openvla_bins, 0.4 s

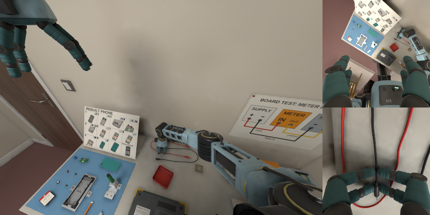R 7 308 798, 0 79 61, -7 61 -79, 4, tips 19 -10 109, 19 11 108, -19 12 108, -19 -12 108. L -255 -100 259, 0 79 61, 94 -20 27, 112, tips 19 66 131, 19 -66 131, -19 -66 131, -19 66 131. Base. Camera 1542, 0 -79 -61

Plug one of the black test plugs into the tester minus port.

128 128 128 128 128 128 0 128 134 128 128 123 128 128 131 128 128 125 128 128 128 128 128 128 128 255 128 128 128 128 128 128 128 128 128 128 128 128 128 128 128
